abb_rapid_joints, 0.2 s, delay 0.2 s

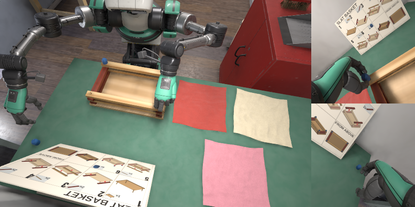R joints 137 37 -98 53 85 -72 25, 783 -319 897, -2 -1 -100, 99 -15 -2, 45, tips 15 17 124, 24 77 126, 6 77 125, -10 40 66, -21 39 59. L joints 137 45 -87 87 81 -79 37, 689 190 923, 1 0 -100, -100 9 -1, 20, tips 15 -29 124, 23 -63 126, 7 -64 125, -10 -43 56, -22 -41 51. Torso joints 42. Base. Camera 1012 198 1511, -48 -4 -88, -10 99 1
T_ROB_R: MoveAbsJ [137.4,37.4,-97.5,52.9,85.0,-71.7,24.5], vmax, fine, tool0;
T_ROB_R: g_MoveTo 45.3;
T_ROB_R: Set_thumb [14.9,16.7,124.1];
T_ROB_R: Set_index [23.9,76.6,125.6];
T_ROB_R: Set_middle [6.5,77.5,125.0];
T_ROB_R: Set_ring [-9.6,39.7,66.0];
T_ROB_R: Set_little [-21.0,39.0,59.4];
T_ROB_L: MoveAbsJ [137.3,45.3,-86.5,86.5,81.5,-79.4,37.2], vmax, fine, tool0;
T_ROB_L: g_MoveTo 19.9;
T_ROB_L: Set_thumb [15.1,-28.8,124.1];
T_ROB_L: Set_index [23.4,-63.5,125.7];
T_ROB_L: Set_middle [6.5,-63.8,124.9];
T_ROB_L: Set_ring [-10.0,-43.1,56.3];
T_ROB_L: Set_little [-21.8,-41.2,51.1];
Set_torso [42.1];
Set_base [0.0,0.0,0.0];

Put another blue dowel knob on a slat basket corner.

T_ROB_R: Set_thumb [15.0,17.3,124.1];
T_ROB_R: Set_middle [6.5,77.6,125.0];
T_ROB_R: Set_ring [-9.6,39.8,65.5];
T_ROB_R: Set_little [-21.4,39.7,59.1];
T_ROB_L: MoveAbsJ [136.9,45.6,-86.6,87.1,81.2,-79.0,37.5], vmax, fine, tool0;
T_ROB_L: g_MoveTo 5.0;
T_ROB_L: Set_thumb [16.1,-35.9,121.9];
T_ROB_L: Set_index [22.7,-59.5,124.0];
T_ROB_L: Set_middle [6.4,-60.5,123.8];
T_ROB_L: Set_ring [-10.2,-43.4,56.1];
T_ROB_L: Set_little [-21.4,-41.2,51.1];
Set_base [0.0,-0.1,0.0];
